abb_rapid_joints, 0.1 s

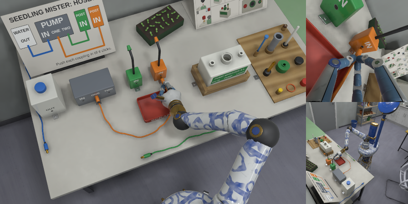R joints 70 60 55 119 17 -45 2, 622 -244 54, 82 -31 -49, -8 -89 44, 2, tips 0 -10 147, 5 3 145, -8 7 147. Torso joints 460. Base. Camera 175 170 1242, 32 -25 -91, -58 -81 2
MoveAbsJ [69.5,60.3,55.0,118.8,16.6,-45.5,1.9], vmax, fine, tool0;
g_MoveTo 1.8;
Set_thumb [0.0,-9.9,147.3];
Set_index [5.3,2.9,145.0];
Set_middle [-8.4,6.7,147.3];
Set_torso [459.5];
Set_base [0.0,0.0,0.0];

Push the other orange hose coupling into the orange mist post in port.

MoveAbsJ [69.5,60.3,54.9,118.6,16.6,-45.3,1.8], vmax, fine, tool0;
g_MoveTo 0.0;
Set_thumb [0.0,-5.6,145.2];
Set_index [3.7,1.8,143.9];
Set_middle [-3.1,1.8,144.1];
Set_base [0.1,0.0,0.0];
